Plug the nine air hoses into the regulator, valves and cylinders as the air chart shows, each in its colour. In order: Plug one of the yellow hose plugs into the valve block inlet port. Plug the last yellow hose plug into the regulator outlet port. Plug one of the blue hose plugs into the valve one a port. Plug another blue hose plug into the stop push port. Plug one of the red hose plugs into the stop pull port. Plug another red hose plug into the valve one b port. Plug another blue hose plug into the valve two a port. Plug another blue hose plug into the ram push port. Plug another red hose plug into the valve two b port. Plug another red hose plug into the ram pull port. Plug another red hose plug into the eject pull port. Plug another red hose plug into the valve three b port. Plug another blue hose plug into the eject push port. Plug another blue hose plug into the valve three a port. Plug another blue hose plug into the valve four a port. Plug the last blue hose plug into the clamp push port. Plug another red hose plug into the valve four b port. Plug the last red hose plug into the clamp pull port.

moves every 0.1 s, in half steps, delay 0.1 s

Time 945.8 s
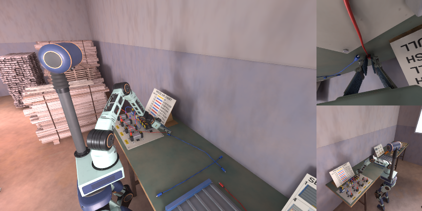C526 R523700526577564507490501599013e439583483

hold
hold
hold
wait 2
R497478498499500509500
R494448494499502516500
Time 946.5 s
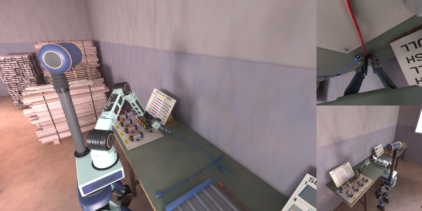C526 R523700526576564508489501599013e440581482

R486424481498504525500
R471420467496506533500
R459414460497508538500
R451414450497512538500
R446418444498512537500
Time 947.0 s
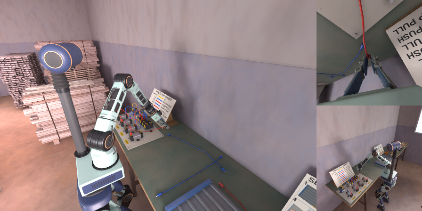C526 R516680519557582503494500600013e450557459

R441422443498514537500
R437422450500514538500
R435426461498514539500
R435428480498512539500
R435432501501512539500
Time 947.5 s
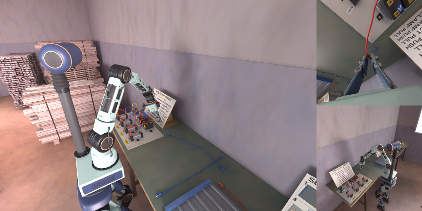C526 R499659506527596498506500600013e451545438

R435436527503510540500
R437442550503508540500
R442452572504508538500
R443460589504506538500
R446476596506506539500
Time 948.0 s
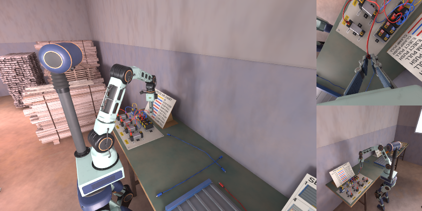C526 R483643518493600500514501599013e457549442

R451494595507510538500
R459518586507514538500
R470540573508516536500
R478568560511518535500
R487586546513522532500
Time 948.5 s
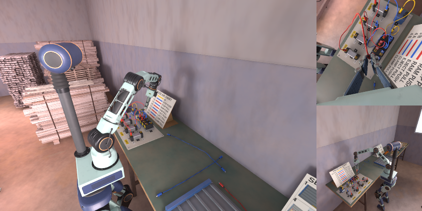C526 R472647541461592508524502597013e470566455

R492598531511522531500
R494598517510520528500
R497580505510516521500e540536493
R496556495507510514500
R499530494503506507500
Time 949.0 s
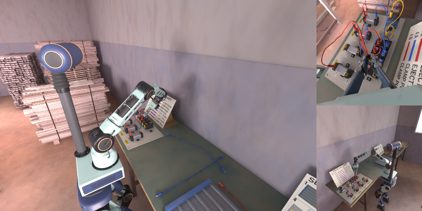C526 R470670546442578524540501592013e482578455

R499514497
hold
R498502499500500500500
R500500500
hold
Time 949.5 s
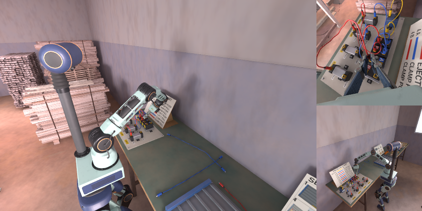C526 R469672546441577526541501591013e482578455

hold
hold
hold
hold
R500510500
R500520500
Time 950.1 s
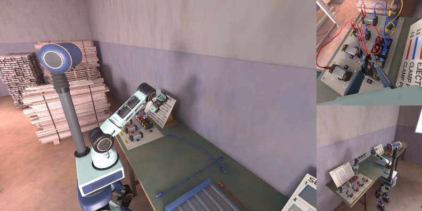C526 R469673546441577526541501591013e483579455

R500522500502500501500
R500520500
R501514498
R500512500
R500512500
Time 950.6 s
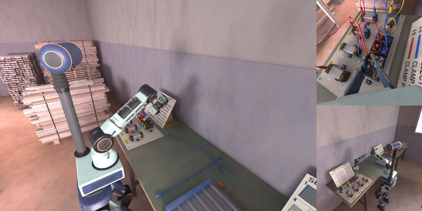C526 R469678546441576526541501591013e484581456

R498512499
R498512499
hold
R498508499498500499500
hold
hold
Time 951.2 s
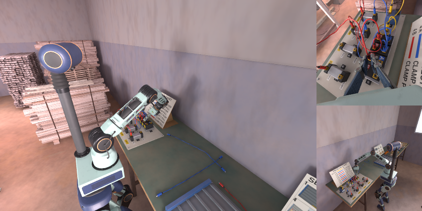C526 R469679546441576527541500591013e484582456

R498512499
R498518499
R498522499
R498524499
R498526499
R497528498
